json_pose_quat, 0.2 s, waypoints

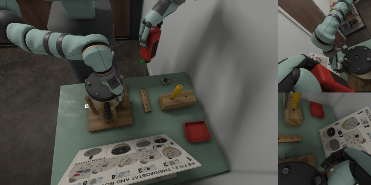R 465 119 224, -27 -19 -94, 78 53 -33, 40, tips 12 13 104, 18 66 106, 4 66 105. L 410 252 420, 0 0 -100, -58 82 1, 36, tips 11 -14 104, 17 -62 105, 3 -63 105. Base. Camera 740 130 693, -47 17 -87, 19 98 8
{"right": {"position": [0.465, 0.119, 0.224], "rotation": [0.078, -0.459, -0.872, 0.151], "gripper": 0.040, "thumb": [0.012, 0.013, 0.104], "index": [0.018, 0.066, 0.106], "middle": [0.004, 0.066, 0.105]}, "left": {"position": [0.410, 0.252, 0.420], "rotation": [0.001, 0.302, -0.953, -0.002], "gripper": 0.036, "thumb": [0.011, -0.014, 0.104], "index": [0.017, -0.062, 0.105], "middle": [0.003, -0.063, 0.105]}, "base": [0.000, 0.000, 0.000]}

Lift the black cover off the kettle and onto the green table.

{"right": {"position": [0.465, 0.118, 0.215], "rotation": [0.080, -0.460, -0.872, 0.148], "index": [0.018, 0.067, 0.105], "middle": [0.004, 0.065, 0.106]}, "left": {"position": [0.409, 0.251, 0.421], "gripper": 0.021, "thumb": [0.015, -0.048, 0.093], "index": [0.017, -0.041, 0.099], "middle": [0.004, -0.050, 0.101]}}
